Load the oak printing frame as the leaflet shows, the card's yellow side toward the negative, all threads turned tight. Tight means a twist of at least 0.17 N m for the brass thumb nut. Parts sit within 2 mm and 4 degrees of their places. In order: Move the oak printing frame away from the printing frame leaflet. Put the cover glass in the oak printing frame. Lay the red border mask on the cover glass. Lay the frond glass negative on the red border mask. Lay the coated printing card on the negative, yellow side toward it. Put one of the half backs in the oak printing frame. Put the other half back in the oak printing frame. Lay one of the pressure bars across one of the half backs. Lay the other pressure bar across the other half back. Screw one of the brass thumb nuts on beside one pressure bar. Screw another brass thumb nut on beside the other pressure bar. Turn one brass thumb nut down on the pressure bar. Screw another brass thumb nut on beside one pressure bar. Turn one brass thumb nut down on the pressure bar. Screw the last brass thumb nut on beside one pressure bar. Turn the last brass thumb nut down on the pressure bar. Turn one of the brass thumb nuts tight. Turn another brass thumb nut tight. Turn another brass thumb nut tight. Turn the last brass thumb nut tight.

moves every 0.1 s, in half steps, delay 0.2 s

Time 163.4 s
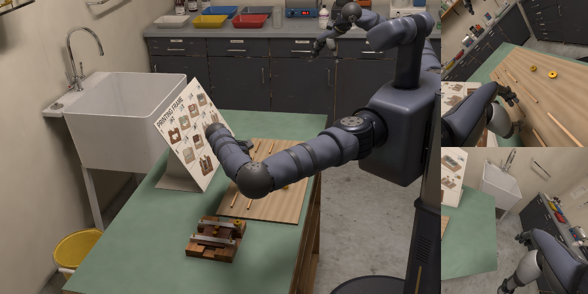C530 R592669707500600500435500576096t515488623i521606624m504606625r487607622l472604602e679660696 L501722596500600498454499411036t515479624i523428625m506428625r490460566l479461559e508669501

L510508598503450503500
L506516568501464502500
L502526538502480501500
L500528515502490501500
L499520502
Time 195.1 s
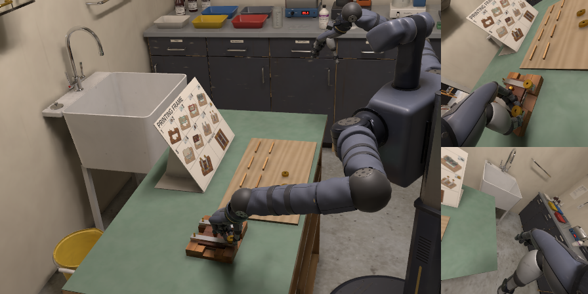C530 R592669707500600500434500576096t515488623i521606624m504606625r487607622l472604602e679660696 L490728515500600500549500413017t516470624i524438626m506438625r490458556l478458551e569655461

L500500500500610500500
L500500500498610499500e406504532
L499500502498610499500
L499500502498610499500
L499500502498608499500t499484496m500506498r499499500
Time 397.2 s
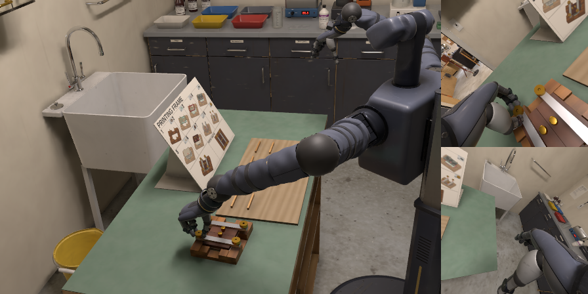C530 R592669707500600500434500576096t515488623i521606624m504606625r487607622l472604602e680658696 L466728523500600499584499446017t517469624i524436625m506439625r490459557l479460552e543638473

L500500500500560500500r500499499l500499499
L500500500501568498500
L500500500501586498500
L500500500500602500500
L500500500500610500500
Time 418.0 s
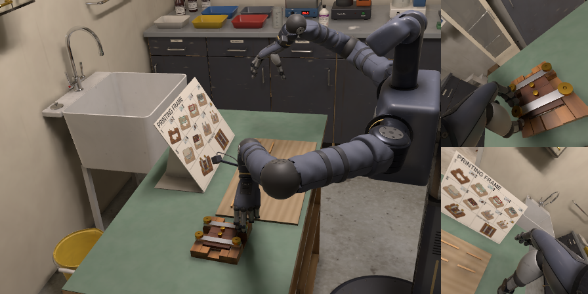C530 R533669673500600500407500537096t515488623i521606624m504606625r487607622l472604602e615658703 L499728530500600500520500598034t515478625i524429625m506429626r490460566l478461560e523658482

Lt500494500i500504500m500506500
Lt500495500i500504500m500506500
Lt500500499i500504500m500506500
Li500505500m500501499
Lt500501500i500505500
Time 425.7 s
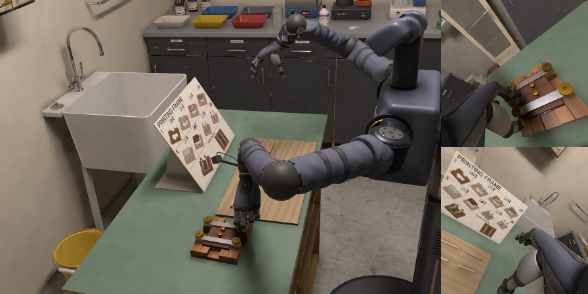C530 R533669673500600500407500537096t515488623i521606624m504606625r487607622l472604602e615658703 L499728530500600500520500598033t515477624i524429625m506429625r490460566l479461559e524658481

Lt500495500i500505500m500505500
hold
Lt500495500i500505500m500505500
Lt500496500i500505500m500505500
Lt500496500i500505500m500505500
Lt500501500i500503500m500505500
Lt500496499i499502499m500502499
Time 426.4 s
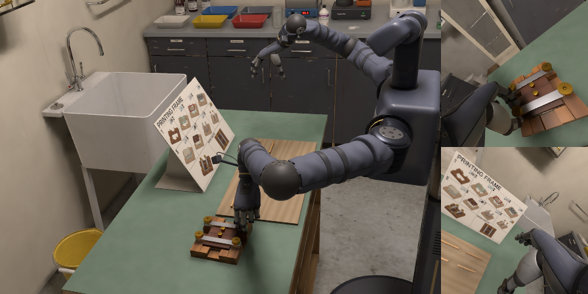C530 R533669673500600500407500537096t515488623i521606624m504606625r487607622l472604602e615658703 L499728530500600500520500598021t515471624i524436625m506435625r490460566l479461559e524658481

Lt501489497i499504498m500503498r500499498l500500498
Lt501483495i499507498m500506497r500500497
Li499507498r500500497l501500497
L500500500500516500500i499508498m500507497r500500497
L500500500500558500500r500500497l501499498e516492473
L501500498500594500500r500500497l500500498
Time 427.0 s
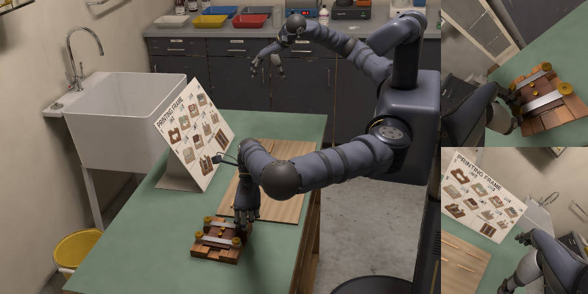C530 R533669673500600500407500537096t515488623i521606624m504606625r487607622l472604602e615658703 L499728530500600500520500598018t515469624i524437625m506437625r490460563l479461557e524658481

L501500498500608500500e549494431
L501500498500608500500r500499497l500500498
L500500500502608501500
L500500500502606501500e587524410
L501498498501604502500r500499498l500499498
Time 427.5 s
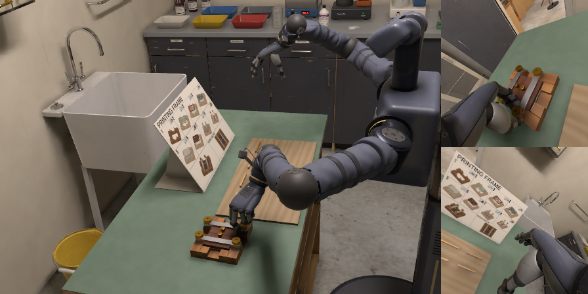C530 R533669673500600500407500537096t515488623i521606624m504606625r487607622l472604602e615659703 L500728530501600500584499554017t515469624i524438625m506437625r490460559l479460554e533658467

L500500500501598502500
L500500500502590501500
L500500500500582500500t502485496r500499499l500499499
L500500500500576500500
L500500500502574501500
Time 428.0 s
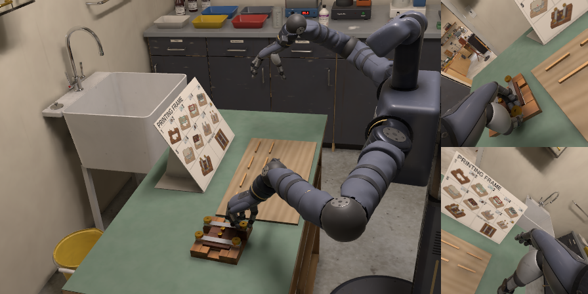C530 R533669673500600500407500537096t515488623i521606624m504606625r487607622l472604602e615658703 L500728530501600500594499465017t515469624i524438625m506437625r490458557l478459551e555665448

L500500500502574501500
L498500499500574500500
L498500499500576500500
L500500500500578500500
L500500500500584500500
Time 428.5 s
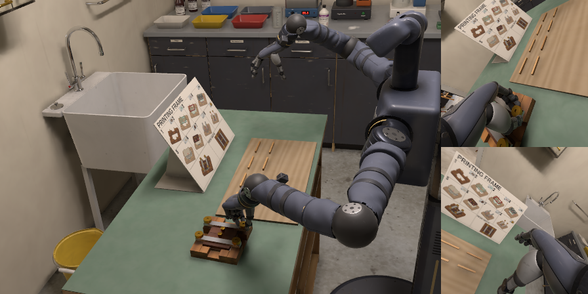C530 R533669673500600500407500537096t515488623i521606624m504606625r487607622l472604602e615658703 L500728530501600500549499413017t515470624i524438625m506437625r490458556l478458551e558666447

L500500500500598500500
L500500500500608500500
L499500502500610500500
L499500502500610500500
L502500501498610499500e431490574
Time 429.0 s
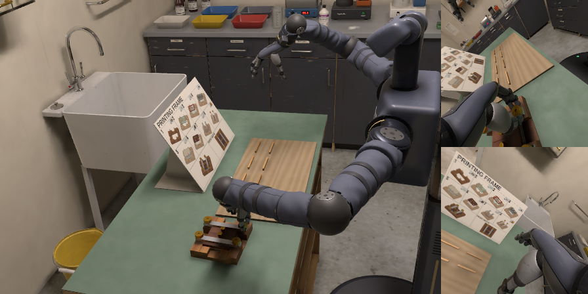C530 R533669673500600500407500537096t515488623i521606624m504606625r487607622l472604602e615658703 L499728530500600500468500405017t516469624i524437625m506437625r490458556l478458551e544663456

L502500501498610499500
L502498501498610499500e445482576
L502498501498586499500
L500498500496544499500t499485495i498508497m500505498r499499500
hold
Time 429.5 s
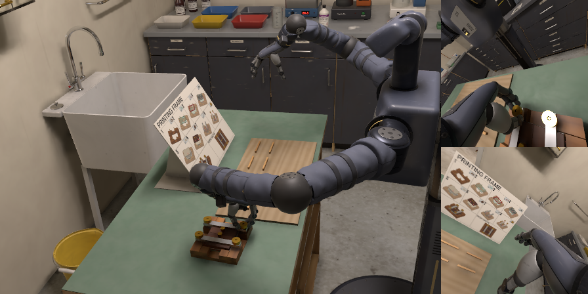C530 R533669673500600500407500537096t515488623i521606624m504606625r487607622l472604602e615658703 L499728530500600502403500477017t516470624i524437625m506438625r490458556l478458551e527661475

hold
hold
hold
hold
L502498499
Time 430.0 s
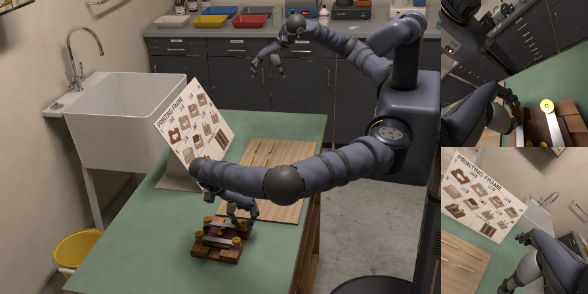C530 R533669673500600500407500537096t515488623i521606624m504606625r487607622l472604602e615658703 L499728530500600500400500496017t515469624i524437625m506437625r489457556l478458551e525660479

hold
L502496499
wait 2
Lt501489497i499506498m500505498
L502498501500498500500t500496499i500502499m500502499
L502498501500496500500t500501500i500499500m500499500
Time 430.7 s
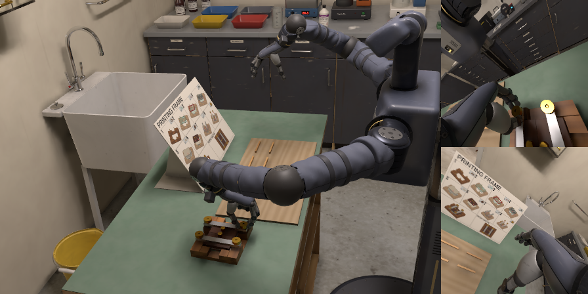C530 R533669673500600500407500537096t515488623i521606624m504606625r487607622l472604602e615658703 L499728530500600500400500496017t514469624i524438625m506437625r489457556l478458551e525660478

L502496501500486500500t500502500i500498500m500498500
L500496500500450500500t500503500i500497500m500497500
L500496500500414500500t500504500i500496500m500496500e535500448
L501498498500396500500t501505500i500495500m500495500r500502503l501502504
L501498498502392501500i500496500r501503504l500501503
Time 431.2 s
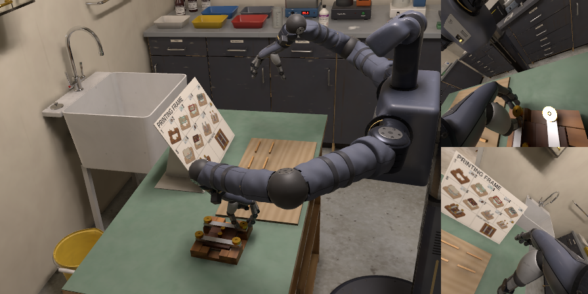C530 R533669673500600500407500537096t515488623i521606624m504606625r487607622l472604602e615658703 L499727530500600500404500470024t514473624i524435625m506434625r489457556l478458551e527661475

L501498498502392501500r500502507l501502506
L501498498500392500500l500500503
L500500500500394500500r500501503l500500503
L502500501501396502500r500500502l500500502
L502498501501406502500i500499500r500500502
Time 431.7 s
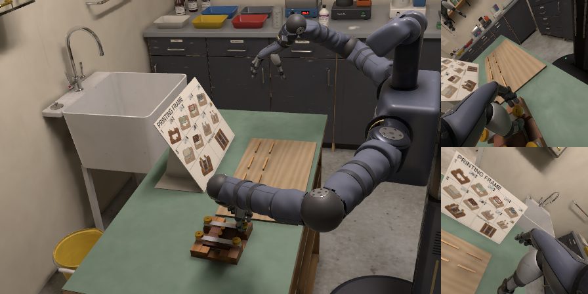C530 R533669673500600500407500537096t515488623i521606624m504606625r487607622l472604602e615658703 L499727530501600499473499404033t515477624i524430625m506430625r490460563l478460557e543663457

L502498501502418501500
L500500500500422500500r500500501l501500501
L500500500500424500500
L501500502500426500500
L501500502500426500500
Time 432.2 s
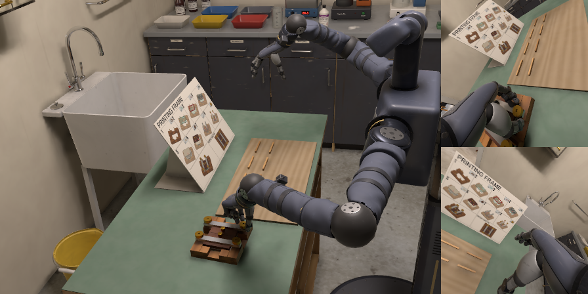C530 R533669673500600500407500537096t515488623i521606624m504606625r487607622l472604602e615658703 L500727530501600499552499415033t515477624i524429625m506430625r490460566l479461559e558666447

L500500500500422500500
L498498499499420502500
Re500502500 L498500501499414502500e448484531
L498500501500402500500
L498500501498394499500
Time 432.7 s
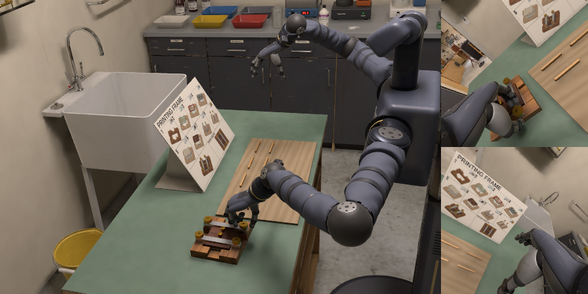C530 R533669673500600500407500537096t515488623i521606624m504606625r487607622l472604602e615658703 L500727530500600500595500470033t515477624i524429625m506430625r490460566l479460559e556666448

L500502500498392499500e403478585
L500500500498392499500
L500498500498390499500e423482589
L502502501499390498500
L500504500497392497500e450486575
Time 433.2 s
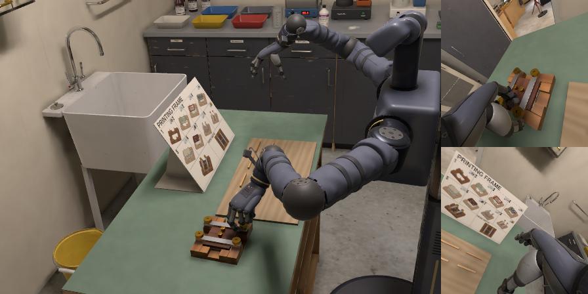C530 R533669673500600500407500537096t515488623i521606624m504606625r487607622l472604602e615659703 L499727530499600501578500562033t515477624i524429625m506430625r490460566l479460559e535661465

L500504500497416495500e467476559
L500500500499458498500
hold
hold
hold
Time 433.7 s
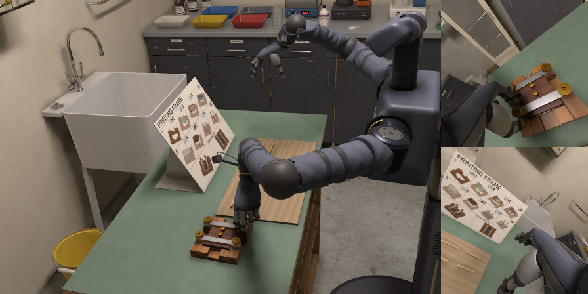C530 R533669673500600500407500537096t515488623i521606624m504606625r487607622l472604602e615659703 L499728530500600500520500598033t515477624i524429625m506430625r490460566l479460559e524657481

hold
hold
hold
hold
hold
hold
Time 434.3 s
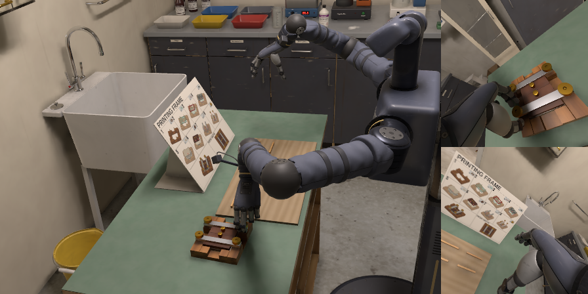C530 R533669673500600500407500537096t515488623i521606624m504606625r487607622l472604602e615659703 L500728530500600500521500598033t515477624i524429625m506430625r490460566l479460559e524657481

hold
L500502500
hold
L500500500
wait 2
Lt500495500i500504500m500505500
hold
L500500500t500495500i500504500m500505500
Lt500496500i500504500m500505500
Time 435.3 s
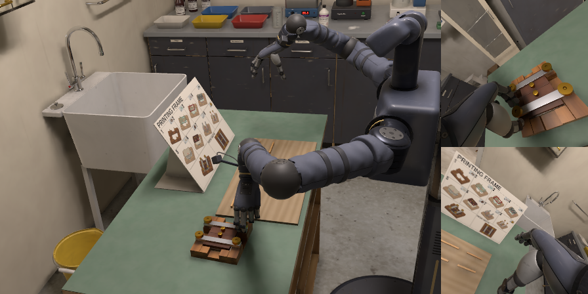C530 R533669673500600500407500537096t515488623i521606624m504606625r487607622l472604602e615659703 L499728530500600500521500598031t515476624i524430625m506431625r490460566l479460559e524658482

Lt500496500i500504500m500505500
Lt500501500i500504500m500505500
Li500504501m500500499
Li500504500m500499499
Lt500495499i499501499m500503499
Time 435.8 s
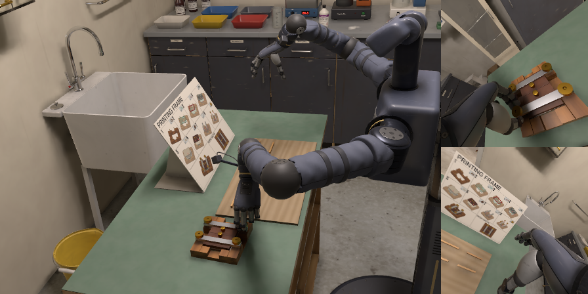C530 R533669673500600500407500537096t515488623i521606624m504606625r487607622l472604602e615659703 L499728530500600500521500598020t515472625i524436625m506437626r490460566l479460559e524658482

Lt501489497i499503498m500507498r500499498l500500499
Lt501487497i499504498m500507498r500500497l500500497
Li499505499r500500497
L500500500500524500500t501489498m500507498r500500497l501499498
L500500500500566500500r500500497l501499498e519492468
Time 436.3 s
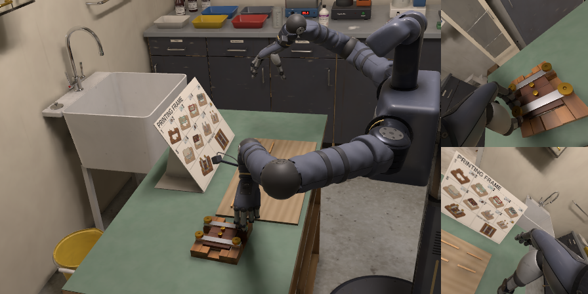C530 R533669673500600500407500537096t515488623i521606624m504606625r487607622l472604602e615659703 L499728530500600500521500598018t515471624i524438625m506438625r490460563l479460557e524658482

L500500500500596500500i499505498l501499498
L500500500500608500500t500489497r500500497l500500498
L500500500502608501500t500487496i499506498m499508497l500500498e566506415
L500500500502608501500t500485495i499507498r500499497l500500498
L500500500499606502500l500499498
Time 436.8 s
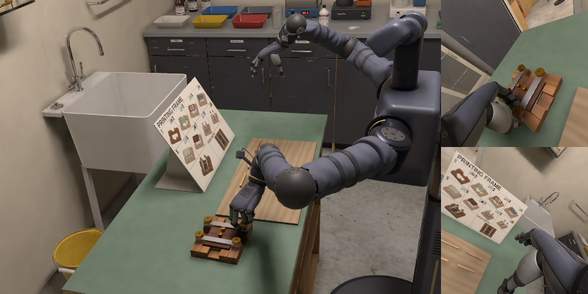C530 R533669673500600500407500537096t515488623i521606624m504606625r487607622l472604602e615659703 L499728530501600500581499559018t516471625i524438625m507438626r490460559l479459554e530657471

L501500498499602502500m500508496
L501500498502596501500r500499499l500499499
L500500500502588501500
L500500500502580501500
L500500500501576498500t498486496m500508497r499499499
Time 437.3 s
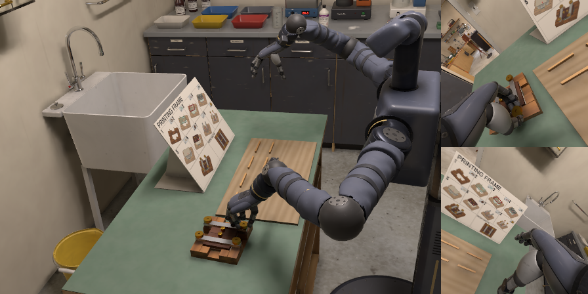C530 R533669673500600500407500537096t515488623i521606624m504606625r487607622l472604602e615659703 L500728530500600500595500469017t516470624i524438625m506439625r490459557l478458551e552664450

L501500498501574498500
L501500498502574501500
L501500498502574501500
L501500498500576500500
L498498499500578500500
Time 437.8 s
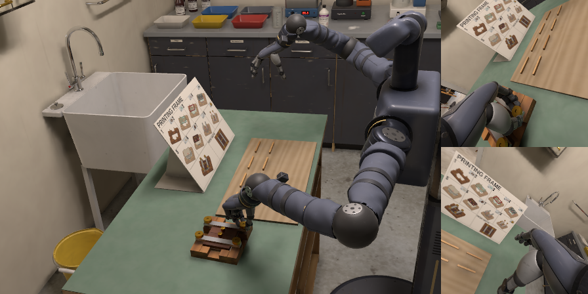C530 R533669673500600500407500537096t515488623i521606624m504606625r487607622l472604602e615659703 L500728530500600500552500415017t516470624i524438625m506438625r489458556l478458551e559666446

L498498499500588500500
L500500500500600500500
L499500502500608500500
L499498502498610499500
L499498502498610499500e426486573
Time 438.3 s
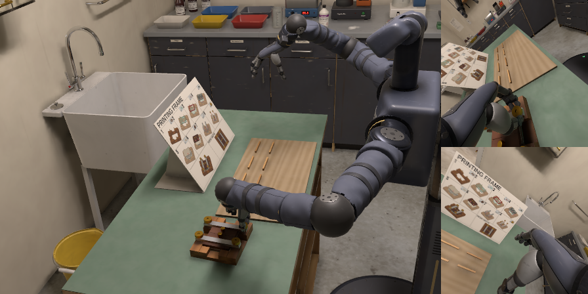C530 R533669673500600500407500537096t515488623i521606624m504606625r487607622l472604602e615659703 L499728529499600500474500404017t516470624i524438625m506439625r489458556l478458551e548664453

L499500502498610499500
L499498502498610499500t497486495i499506498r500499500
L501498502498610499500e445482578
L499498502496578499500
L499498502496534499500
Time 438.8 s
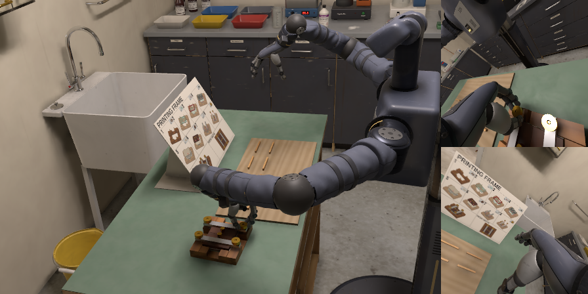C530 R533669673500600500407500537096t515488623i521606624m504606625r487607622l472604602e615659703 L499728530499600502404500471017t515470624i524438625m506439625r490457556l478458551e530662471

hold
hold
hold
hold
L502498499t500486496i499505499m500509496
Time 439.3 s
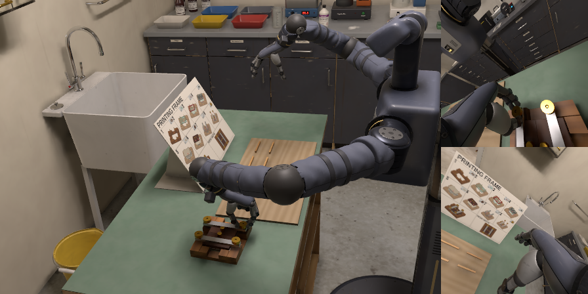C530 R533669673500600500407500537096t515488623i521606624m504606625r487607622l472604602e615659703 L499728530500600501400500496017t514470624i524439625m506438625r490457556l478458551e525659479

L502496499
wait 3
Lt500490498i500503499m500506497
Lt500498500i500501500m500501500
L500498500500496500500t500501500i500499500m500499500
L500498500500486500500t500502500i500497500m500498500
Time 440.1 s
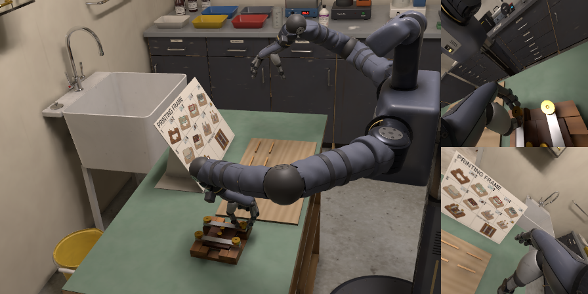C530 R533669673500600500407500537096t515488623i521606624m504606625r487607622l472604602e615659703 L499728530500600500400500496018t514471624i524439625m506438625r490457556l478458551e525659478

L501496498500452500500t500503500i500496500m500497500
L502496499500414500500t500505500i500494500m500493500r500500501l500500501e536504446
L501498498500396500500i500494500r500502503l501502503
L501498498502392501500t501502500r500503504l501503504
L501498498502392501500r500503504l500501504e571508424
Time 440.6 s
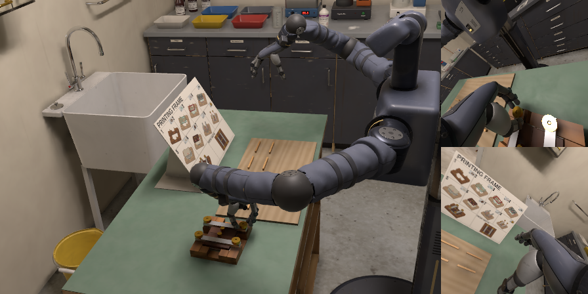C530 R533669673500600500407500537096t515488623i521606624m504606625r487607622l472604602e615659703 L500727530500600499412500453029t514476624i524432625m506432626r490457557l478458552e529660472

L502498501500392500500r500501506l500500503
L502500501500394500500l500500503
L500500500501396502500
L500498500501406502500r500499502l500500502
L502498501502416501500l501500501
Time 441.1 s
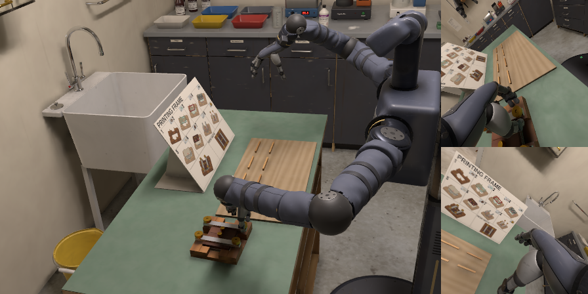C530 R533669673500600500407500537096t515488623i521606624m504606625r487607622l472604602e615659703 L500727530501600499492499400033t515477624i524430625m506429626r490460565l478460558e547663454

L502500501500422500500l501500501
L499500502500426500500
L499500502500426500500
L499500502500424500500
L500500500499422502500
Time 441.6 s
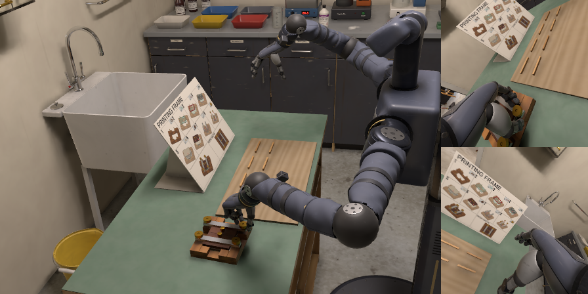C530 R533669673500600500407500537096t515488623i521606624m504606625r487607622l472604602e615659703 L500727530501600500563499422033t515477624i524430625m506429626r490460566l479460559e559666446

L500500500499420502500
L499498502500414500500
L498500501500406500500e429482546
L498500501500398500500
L498500501498394499500e405476581
